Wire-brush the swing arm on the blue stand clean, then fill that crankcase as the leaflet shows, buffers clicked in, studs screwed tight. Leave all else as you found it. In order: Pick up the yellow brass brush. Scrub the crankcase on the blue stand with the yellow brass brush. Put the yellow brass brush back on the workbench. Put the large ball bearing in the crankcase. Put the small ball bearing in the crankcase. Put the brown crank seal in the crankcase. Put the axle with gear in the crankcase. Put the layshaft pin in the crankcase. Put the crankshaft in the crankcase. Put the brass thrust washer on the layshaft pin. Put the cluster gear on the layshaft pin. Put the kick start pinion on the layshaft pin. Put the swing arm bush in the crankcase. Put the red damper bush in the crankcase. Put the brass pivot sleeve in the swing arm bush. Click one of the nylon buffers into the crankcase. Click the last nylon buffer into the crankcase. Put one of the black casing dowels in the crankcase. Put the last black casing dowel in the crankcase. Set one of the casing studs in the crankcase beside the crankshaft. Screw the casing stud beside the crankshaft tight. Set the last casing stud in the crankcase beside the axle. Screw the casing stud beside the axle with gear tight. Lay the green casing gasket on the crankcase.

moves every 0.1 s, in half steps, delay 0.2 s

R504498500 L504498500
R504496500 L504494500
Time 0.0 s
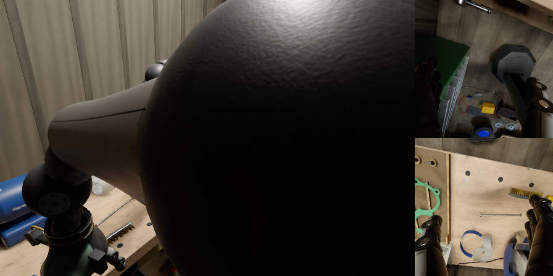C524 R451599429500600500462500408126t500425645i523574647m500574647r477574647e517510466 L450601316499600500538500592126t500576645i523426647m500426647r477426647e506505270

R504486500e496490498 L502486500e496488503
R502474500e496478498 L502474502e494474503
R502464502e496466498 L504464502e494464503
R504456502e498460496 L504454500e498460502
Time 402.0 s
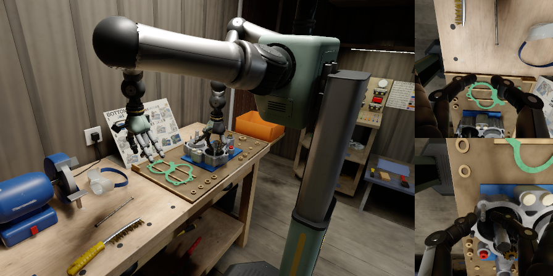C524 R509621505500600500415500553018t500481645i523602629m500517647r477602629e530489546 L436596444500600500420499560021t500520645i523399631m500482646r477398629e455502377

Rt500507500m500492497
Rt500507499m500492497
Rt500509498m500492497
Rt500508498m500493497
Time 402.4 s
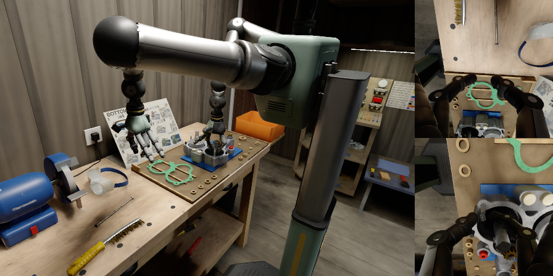C524 R509621505500600500415500553013t500484645i523602629m500515647r477602629e530489546 L436596444500600500420500560021t500520645i523399631m500482646r477398629e455502377

Rt500509498m500493497
Rt500509498m500493497
hold
Rt500510497
Rt500512495
Rt500513494
hold
R500500502502508500500
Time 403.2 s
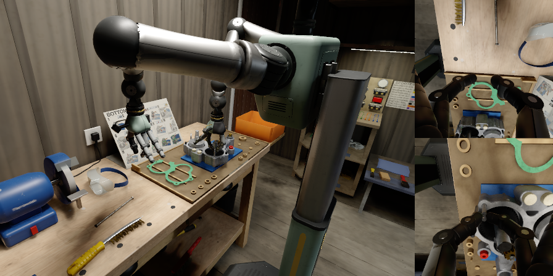C524 R509621505500600500415500553003t500490645i523602629m500510645r477602629e530489546 L436596444500600500420499560021t500520645i523399631m500482646r477398629e455502377

R500500502502544500500
R500498502502582502500
R500500504500602502500
R500500504500608502500
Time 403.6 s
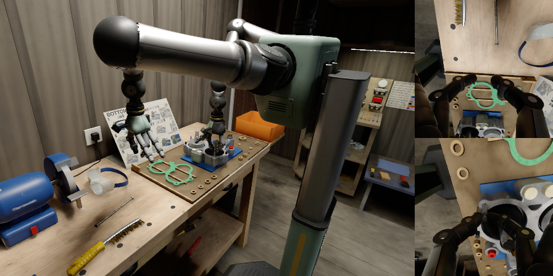C524 R509621505500600500428500570002t500491645i523602629m500511645r477602629e530490547 L436596444500600501420499560021t500520645i523399631m500482646r477398629e455502377

R500498504502604502500
R502500504502606500500e504526517
R502500504502608500500
R502500504502608500500
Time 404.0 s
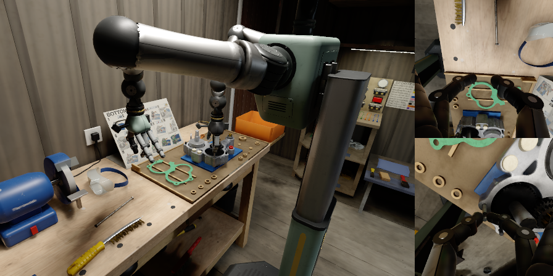C524 R509621505500600500498500600002t500491645i523602629m500511645r477602629e532496553 L436596444500600500420499560021t500520645i523399631m500482646r477398629e455502377

R503500504502608500500
R505500505502604500500
R506500503502606500500e505526513
R506500503502606500500
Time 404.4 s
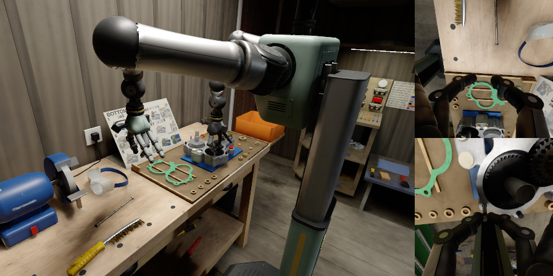C524 R508621505500600500571500571002t500491645i523602629m500511645r477602629e533502557 L436596444500600501420499560021t500520645i523399631m500482646r477398629e455502377

R506500503502606500500
R508500501502606500500
R508500501502606500500e506524513
R508500501500606500500e508524513
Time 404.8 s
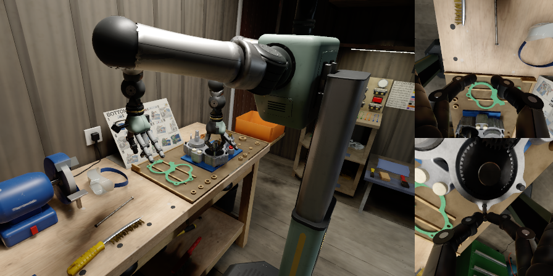C524 R508621505500600500600500500002t500491645i523602629m500511645r477602629e535507561 L436596444500600500420500560021t500520645i523399631m500482646r477398629e455502377

R506500499500608500500e507526511 Le498502504
R506500499502608500500
R506500497502604500500
R506500497500606500500
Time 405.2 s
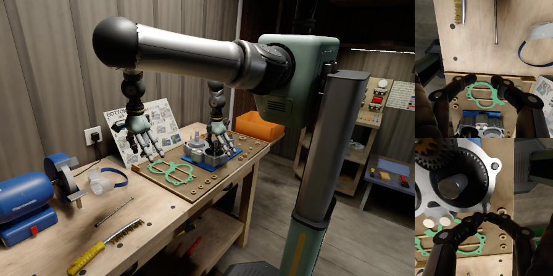C524 R508621505500600500570500428002t500491645i523602629m500511645r477602629e537513563 L436596445500600501420499560021t500520645i523399631m500482646r477398629e455502377

R506500497500608502500e507528507
R505500495500604502500e502512502
R505500495500606500500e497496496 Le499494506
R505500495500606500500
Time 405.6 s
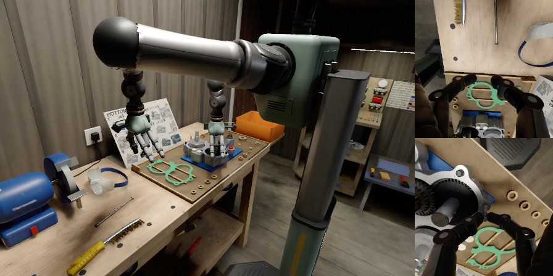C524 R509621506500600500498500400002t500491645i523602629m500511645r477602629e538519565 L436596445500600500420500560021t500520645i523399631m500482646r477398629e455502377

R503500494500606500500e500506500
R502500496500606502500e497496496
R500500496500606502500
R500500496500606502500e502518500
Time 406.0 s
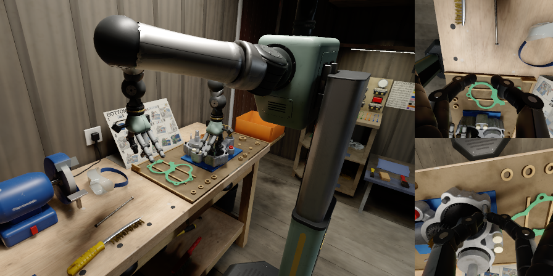C524 R509621506500600500428500431002t500491645i523602629m500511645r477602629e538519565 L436596445500600500420500560021t500520645i523399631m500482646r477398629e455502377

R500500496500606500500
R500500498500600500500
R500500498500562502500
R498500498500524502500
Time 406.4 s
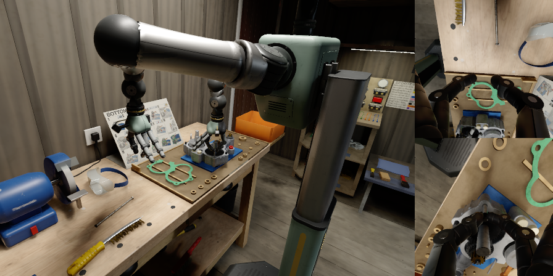C524 R509621505500600500400500502002t500491645i523602629m500511645r477602629e539521566 L436596444500600500420499560021t500520645i523399631m500482646r477398629e455501377

hold
hold
Rt500501499m500496498
R500500498500494500500t500499500m500499500e496492498
R500500498500460500500m500501500e495488495
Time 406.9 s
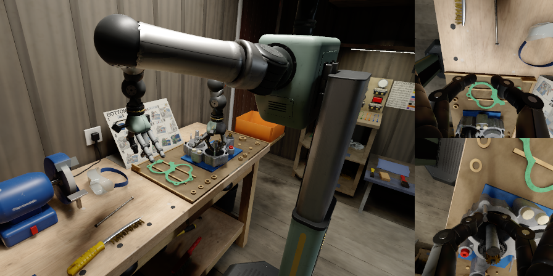C524 R509621505500600500402500520002t500491645i523602629m500511645r477602629e540523566 L436596444500600500420499560021t500520645i523399631m500482646r477398629e455501377

R500500498500422500500
R502500500498404500500t500500499m500502500e495480495
R502498500498402500500m500502500
R502498500498402500500t500496499m500505500
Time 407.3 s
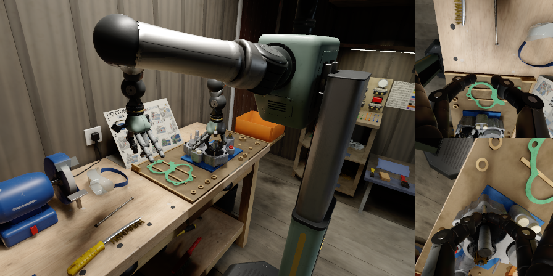C524 R509621505500600500402500481006t500488645i523602629m500512645r477602629e538520565 L436596444500600500420500560021t500520645i523399631m500482646r477398629e455501377

R502498502500400500500t500492500m500505501e491474493
R502498500500402500500t500491500
R504498498498404500500t500494500
R504498500498402500500t500498500m500500501e495474493
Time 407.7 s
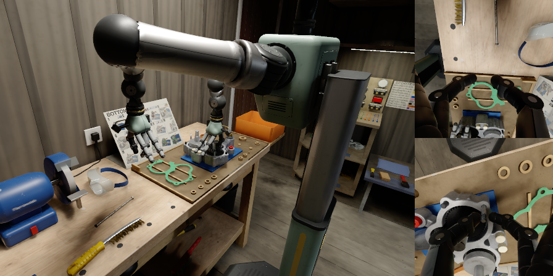C524 R509621505500600500434500425013t500485645i523602629m500516645r477602629e537516564 L436596444500600500420499560021t500520645i523399631m500482646r477398629e455501377

R504498502498402500500m500500501
R504500500500402500500t500501500
R504500500500400500500
R502498500498400500500e494472487
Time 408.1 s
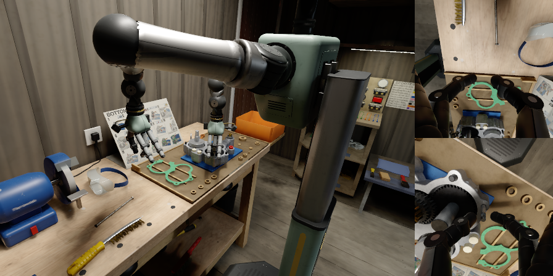C524 R509621505500600500501500400020t500480645i523602629m500518646r477602629e536511562 L436596444500600501420499560021t500520645i523399631m500482646r477398629e455501377

R502498502498400500500
R504498500500402500500
R504498500500402500500e490474481
R504498502498402500500
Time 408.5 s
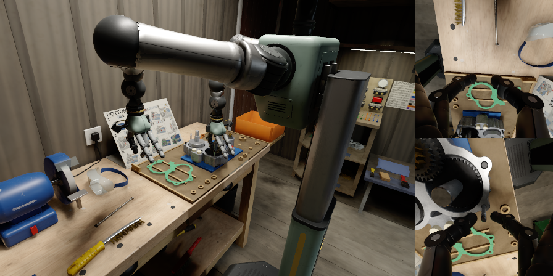C524 R509621505500600500569500428019t500481645i523602629m500518647r477602629e534505559 L436596444500600500420500560021t500520645i523399631m500482646r477398629e455502377

R502498500498402500500
R502498500500404500500
R504498500500400500500e491472477
R502498500498402500500
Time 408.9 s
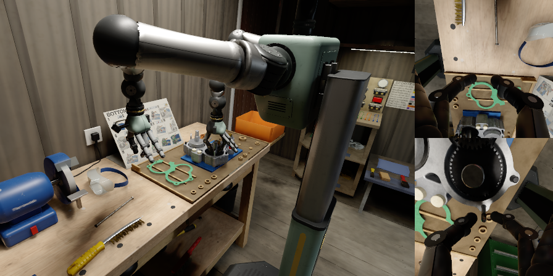C524 R509621505500600500600500493019t500481645i523602629m500518647r477602629e533500556 L436596444500600500420499560021t500520645i523399631m500482646r477398629e455501377

R502498502498410500500
R504500500500444500500
R504498500500480500500
hold
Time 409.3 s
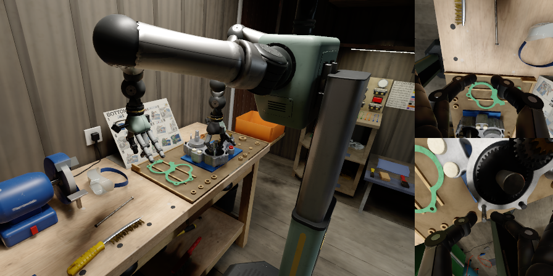C524 R509621505500600500576500565019t500481645i523602629m500518647r477602629e531494551 L436596444500600500420499560021t500520645i523399631m500482646r477398629e455501377

hold
Rt500505501m500497501
Rt500507500m500492497
Rt500507499m500492497
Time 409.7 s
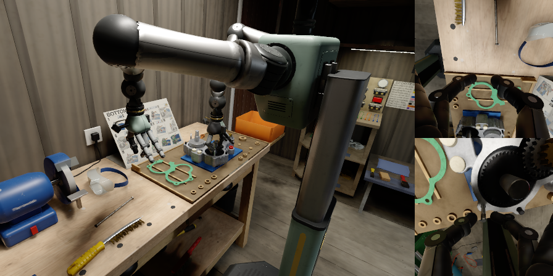C524 R509621505500600500573499568019t500481645i523602629m500518647r477602629e531494551 L436596444500600500420500560021t500520645i523399631m500482646r477398629e455501377

Rt500509498m500492497
Rt500508498m500493497
Rt500508498m500493497
Rt500509498m500493497
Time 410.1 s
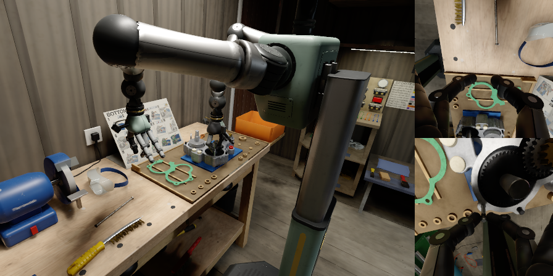C524 R509621505500600500573499568006t500487645i523602629m500510644r477602629e531494551 L436596444500600500420499560021t500520645i523399631m500482646r477398629e455501377

hold
Rt500509498
Rt500510497
Rt500512495
hold
R506500503500506500500
R506500503500540500500
R506500503502578500500e503520512
